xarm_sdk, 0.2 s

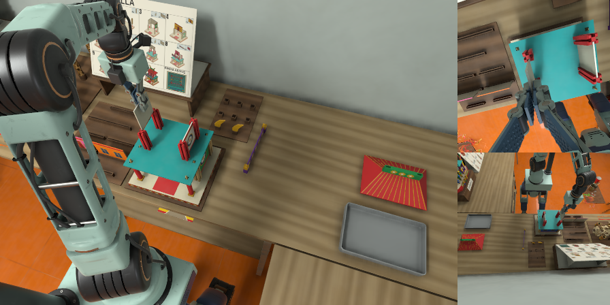R 450 189 1083, 0 0 -100, -1 -100 0, 2. Base. Camera -15 -245 1745, 50 19 -85, 31 -95 -3
arm.set_servo_cartesian([450.4, 189.2, 1082.8, 180.0, 0.0, -0.4])
arm.set_gripper_position(10)
base.move(0.0, 0.0, 0.0)

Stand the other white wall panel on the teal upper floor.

arm.set_servo_cartesian([450.2, 189.1, 1069.4, 180.0, 0.0, -0.4])
arm.set_gripper_position(0)
base.move(-0.1, 0.0, 0.0)
